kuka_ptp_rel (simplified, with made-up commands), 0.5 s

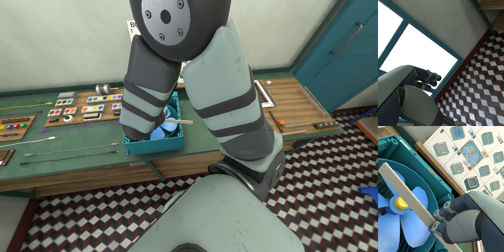R joints 152 -9 33 133 50 -5 67, 425 -176 182, 8 -8 -99, 70 -71 11, 0, tips 14 37 103, 20 46 105, 5 45 105, -8 36 47. L joints 153 33 -103 127 -58 8 -34, 141 590 169, 0 0 -100, -63 -78 0, 81, tips 13 10 103, 18 -89 104, 3 -89 105, -11 -90 102. Torso joints 719. Base. Head -43 57. Camera 104 -45 639, 40 -37 -84, -68 -74 0

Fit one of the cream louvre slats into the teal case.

R: PTP_REL {A1 -6.50, A2 -2.08, A3 9.13, A4 -3.14, A5 6.93, A6 4.36, A7 -1.90}
L: PTP_REL {A1 0.01, A2 0.00, A3 -0.02, A4 0.06, A5 -0.03, A6 0.03, A7 -0.06}
